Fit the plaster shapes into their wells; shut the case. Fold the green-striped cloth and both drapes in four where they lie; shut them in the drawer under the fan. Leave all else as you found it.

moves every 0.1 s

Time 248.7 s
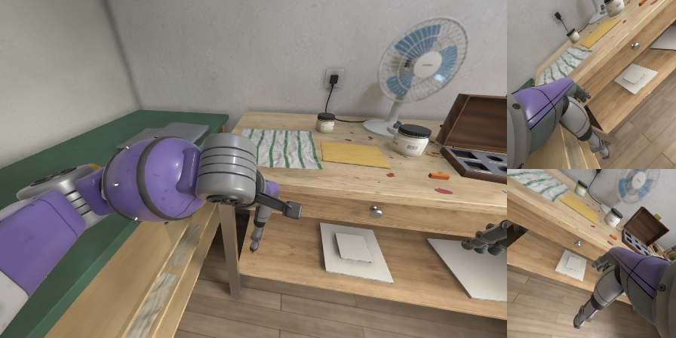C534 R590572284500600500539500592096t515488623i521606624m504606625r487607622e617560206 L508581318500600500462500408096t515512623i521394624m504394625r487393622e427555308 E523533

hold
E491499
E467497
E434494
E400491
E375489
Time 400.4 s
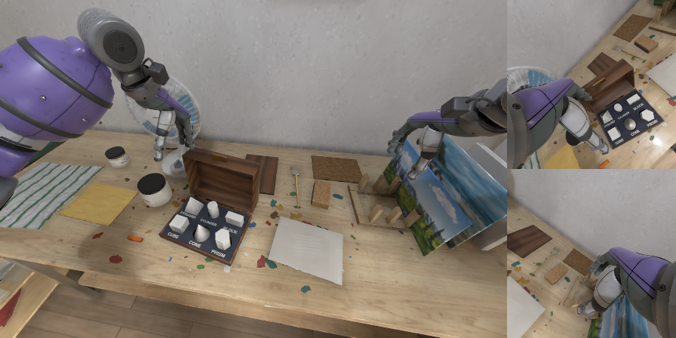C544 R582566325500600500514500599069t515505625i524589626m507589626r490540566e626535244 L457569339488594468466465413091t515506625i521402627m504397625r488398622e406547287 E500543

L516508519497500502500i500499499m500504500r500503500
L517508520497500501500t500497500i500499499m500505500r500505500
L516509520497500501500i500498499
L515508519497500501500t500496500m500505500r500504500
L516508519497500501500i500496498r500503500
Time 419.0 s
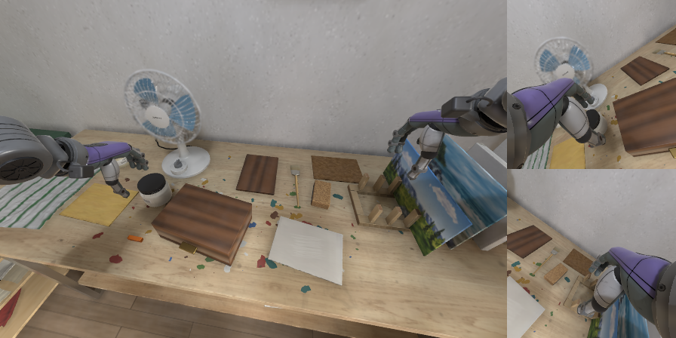C544 R582566325500600500514500599069t515505625i524589626m507589626r490540566e626535244 L428583330502599510488510401065t515493625i521413625m504413625r487412622e378550242 E500543

L491487511494498502500t500499500i500502500m500501500r500501500
L494491507496498502500i500500501m500501500r500501500
L497496503i500501500
Lm500501500
hold
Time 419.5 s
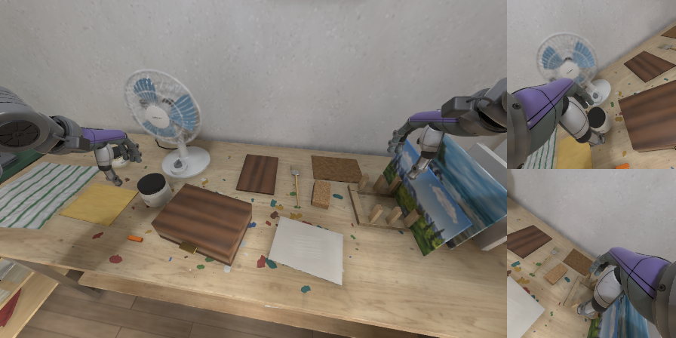C543 R582566325500600500514500599069t515505625i524589626m507589626r490540566e626535244 L425579333500600504490503401063t515493625i521415625m504414625r487414622e381553248 E500543

Li500499500
hold
B500501500
B500503500
B500505500
B500506499
B500508499
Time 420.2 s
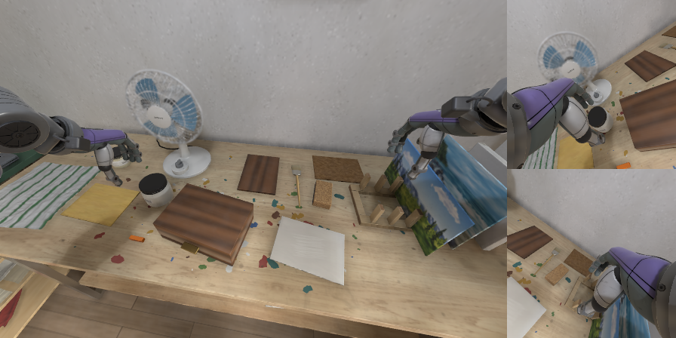C544 R582566325500600500514500599069t515505625i524589626m507589626r490540566e626535244 L425579333500600504490504401063t515492625i521414625m504414625r487414622e381553248 E500543

B501510499
B501511499
B501513499
B500514499
B500516498
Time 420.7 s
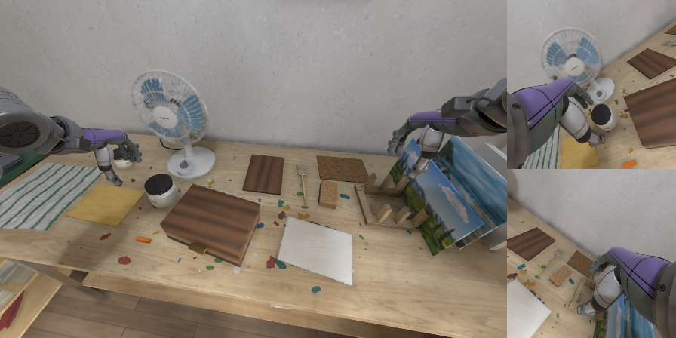C544 R582566325500600500514500599069t515505625i524589626m507589626r490540566e626535244 L425579332500600504490504401063t515492625i521414625m504414625r487414622e381553248 E500543

B501518498
B501519498
B501521498
B501522498
B501523498
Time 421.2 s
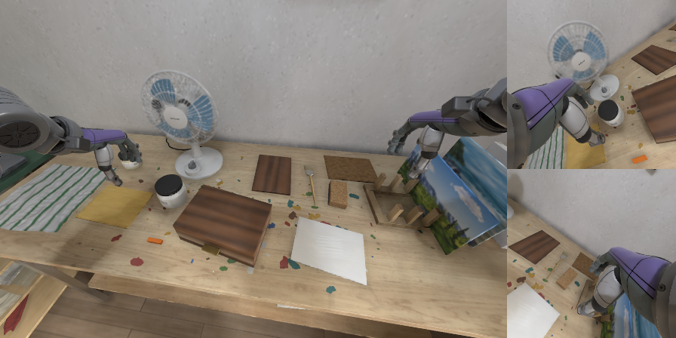C544 R582566325500600500514500599069t515505625i524589626m507589626r490540566e626535244 L425579332500600504490504401063t515492625i521414625m504414625r487414622e381553248 E500543

B501525497
B501527497
B501527497
B501529497
B501530497
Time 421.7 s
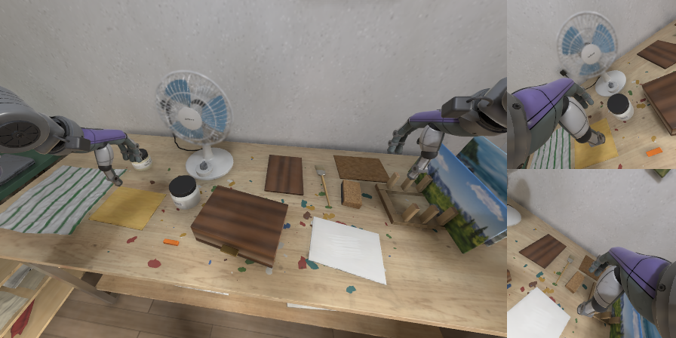C544 R582566325500600500514500599069t515505625i524589626m507589626r490540566e626535244 L425579333500600504490504401063t515492625i521414625m504414625r487414622e381553248 E500543

B501531497
B501532497
B502533497
B502535497
B501536497
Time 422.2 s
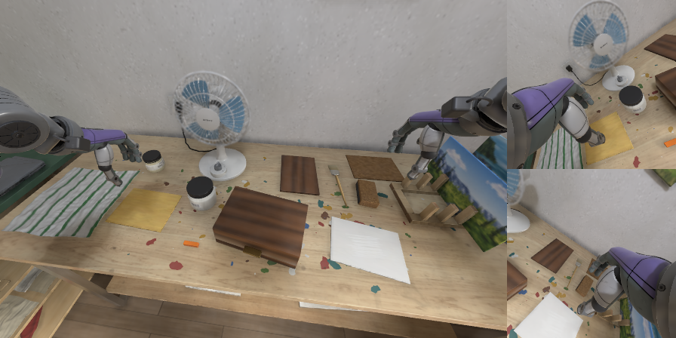C543 R582566325500600500514500599069t515505625i524589626m507589626r490540566e626535244 L425579333500600504490504401063t515492625i521414625m504414625r487414622e380553248 E500543

B501536496
B502537496
B502538496
B502539496
B501539496
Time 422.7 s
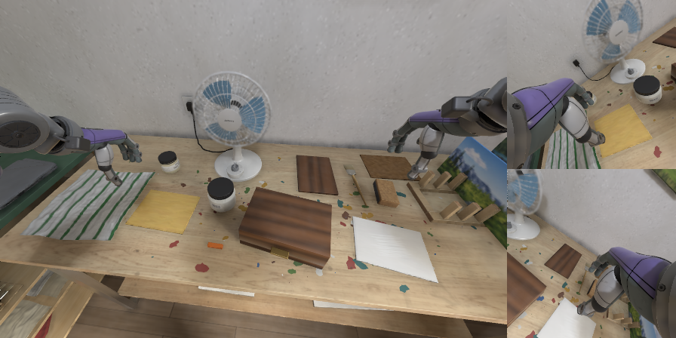C544 R582566325500600500514500599069t515505625i524589626m507589626r490540566e626535244 L425579332500600504490504401063t515492625i521414625m504414625r487414622e381553248 E500543

B501540496
B502541496
B502542496
B502541496
B502541496
